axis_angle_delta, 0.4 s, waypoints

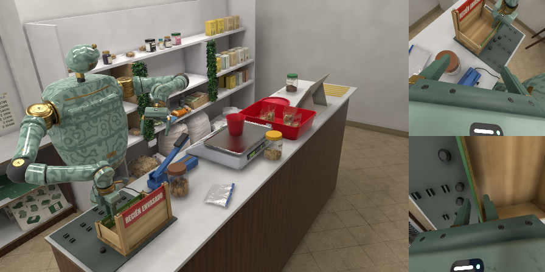R 439 -247 79, 1 -1 -100, 100 0 1, 28. L 388 90 307, 31 -62 -72, -90 -45 0, 110. Base. Camera 1421 -816 942, -56 70 -44, 79 61 -5

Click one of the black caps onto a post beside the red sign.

right position: 0.0 0.0 6.0; rotation: 0.07 0.71 -0.70 0.1
left position: 0.0 0.0 0.0
base: 0.0 0.0 0.0
